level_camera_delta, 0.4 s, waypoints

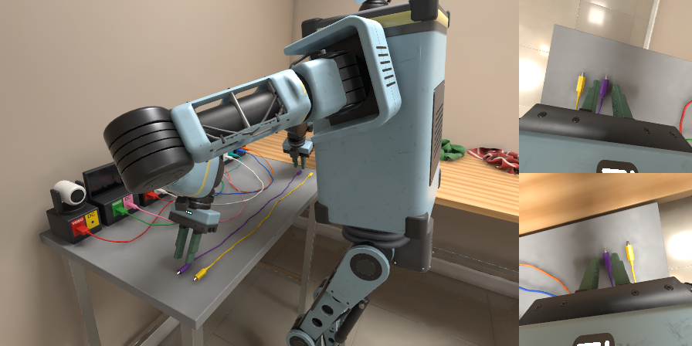R 186 477 1218, 21 91 36, 87 -1 -49, 23. L -160 479 606, -21 90 -37, -87 -1 49, 23. Base. Camera 1320, 1 39 92, 100 -4 0

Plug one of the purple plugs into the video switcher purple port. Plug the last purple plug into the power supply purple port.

R501524500500499501500 L500524499500502500500 B500500500
